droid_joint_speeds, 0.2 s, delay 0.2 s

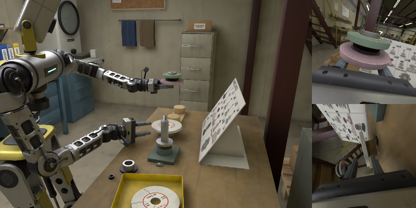R joints 13 0 -57 86 -66 -31 -13, 480 123 62, 90 44 -6, -6 -3 -100, 38. L joints 38 66 -56 104 -41 -33 -69, 597 341 219, 100 -3 4, -3 -100 0, 69. Torso joints 461. Base. Camera 530 -949 544, -1 95 -32, 100 1 -1

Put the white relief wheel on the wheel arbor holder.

[0.22, -0.21, 0.07, -0.44, -0.15, 0.11, 0.23, 0.66, 0.00, 0.00, 0.00, 0.00, 0.00, 0.00, 0.00, 0.47, 0.000, 0.000, 0.000, 0.00]
